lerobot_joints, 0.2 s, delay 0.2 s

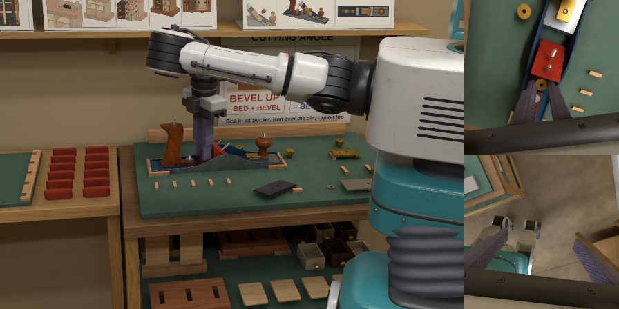R joints 122 54 -79 129 -51 105 -98, 269 -200 302, 0 0 -100, 0 -100 0, 128. L joints 53 103 -69 101 95 -74 -37, 303 571 59, 0 0 -100, -59 -80 0, 23. Torso joints 359. Base. Camera -977 162 682, 88 23 -42, 27 -96 4
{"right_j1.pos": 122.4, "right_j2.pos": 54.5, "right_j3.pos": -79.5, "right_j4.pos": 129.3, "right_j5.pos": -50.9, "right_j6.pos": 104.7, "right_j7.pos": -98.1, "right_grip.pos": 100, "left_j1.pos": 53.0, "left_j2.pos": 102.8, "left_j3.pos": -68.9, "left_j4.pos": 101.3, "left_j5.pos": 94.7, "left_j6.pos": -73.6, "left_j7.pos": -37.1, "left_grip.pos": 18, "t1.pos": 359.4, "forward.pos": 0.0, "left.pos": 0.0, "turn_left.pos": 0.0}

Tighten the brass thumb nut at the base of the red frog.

{"right_j1.pos": 122.4, "right_j2.pos": 54.5, "right_j3.pos": -79.5, "right_j4.pos": 129.4, "right_j5.pos": -50.9, "right_j6.pos": 104.6, "right_j7.pos": -98.1, "right_grip.pos": 100, "left_j1.pos": 55.3, "left_j2.pos": 101.6, "left_j3.pos": -70.3, "left_j4.pos": 99.9, "left_j5.pos": 94.5, "left_j6.pos": -74.9, "left_j7.pos": -79.4, "left_grip.pos": 10, "t1.pos": 359.9, "forward.pos": 0.1, "left.pos": 0.0, "turn_left.pos": 0.0}
